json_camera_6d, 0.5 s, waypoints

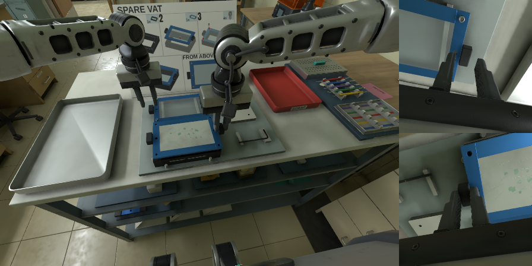R 59 -20 455, 0 64 77, -98 14 -11, 15. L -163 -100 532, 0 63 77, -98 15 -12, 30. Base. Head -10 50. Camera 412, 0 -64 -77
{"right": {"position": [0.059, -0.020, 0.455], "rotation": [0.175, 0.756, -0.631, -0.985, 0.136, -0.110], "gripper": 0.015}, "left": {"position": [-0.163, -0.100, 0.532], "rotation": [0.190, 0.759, -0.623, -0.982, 0.148, -0.119], "gripper": 0.030}, "base": [0.000, 0.000, 0.000], "head": [-0.168, 0.879]}

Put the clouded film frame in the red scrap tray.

{"right": {"position": [0.138, -0.054, 0.450], "rotation": [-0.141, 0.761, -0.633, -0.990, -0.107, 0.092], "gripper": 0.000}, "left": {"position": [-0.163, -0.100, 0.532], "rotation": [0.190, 0.759, -0.623, -0.982, 0.148, -0.120], "gripper": 0.030}, "base": [0.000, 0.000, 0.000], "head": [-0.168, 0.878]}
